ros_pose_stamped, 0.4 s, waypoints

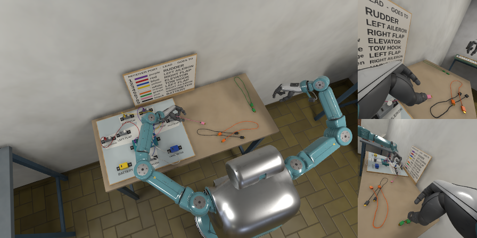R 464 -394 242, -3 31 -95, 76 63 18, 14, tips 15 26 124, 16 67 125, 6 43 74. L 581 134 156, -45 -69 -57, -84 54 0, 15, tips 15 -26 125, 15 -68 125, 6 -43 74. Base. Camera 31 338 1356, 41 -13 -90, -34 -94 -2
right_pose: {position: {x: 0.4641, y: -0.3944, z: 0.2424}, orientation: {x: -0.409, y: -0.899, z: -0.136, w: 0.081}}
right_gripper: {position: 0.0143}
right_thumb: {thumb_x: 0.0153, thumb_y: 0.0262, thumb_z: 0.1241}
right_index: {index_x: 0.0155, index_y: 0.0675, index_z: 0.1252}
right_middle: {middle_x: 0.0063, middle_y: 0.0434, middle_z: 0.0743}
left_pose: {position: {x: 0.5809, y: 0.1342, z: 0.1563}, orientation: {x: 0.424, y: -0.779, z: 0.219, w: 0.407}}
left_gripper: {position: 0.0146}
left_thumb: {thumb_x: 0.0147, thumb_y: -0.0258, thumb_z: 0.1246}
left_index: {index_x: 0.0154, index_y: -0.0675, index_z: 0.1249}
left_middle: {middle_x: 0.0062, middle_y: -0.0434, middle_z: 0.0743}
base: {forward: 0.0000, left: 0.0000, turn_left: 0.000}

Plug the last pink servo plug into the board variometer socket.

right_pose: {position: {x: 0.4641, y: -0.3937, z: 0.2427}, orientation: {x: -0.409, y: -0.899, z: -0.136, w: 0.081}}
right_gripper: {position: 0.0144}
right_thumb: {thumb_x: 0.0155, thumb_y: 0.0261, thumb_z: 0.1242}
right_index: {index_x: 0.0154, index_y: 0.0674, index_z: 0.1252}
right_middle: {middle_x: 0.0062, middle_y: 0.0434, middle_z: 0.0739}
left_pose: {position: {x: 0.5809, y: 0.1349, z: 0.1562}, orientation: {x: 0.423, y: -0.779, z: 0.220, w: 0.407}}
left_gripper: {position: 0.0148}
left_thumb: {thumb_x: 0.0149, thumb_y: -0.0266, thumb_z: 0.1240}
left_index: {index_x: 0.0153, index_y: -0.0677, index_z: 0.1249}
base: {forward: 0.0100, left: -0.0685, turn_left: 0.001}
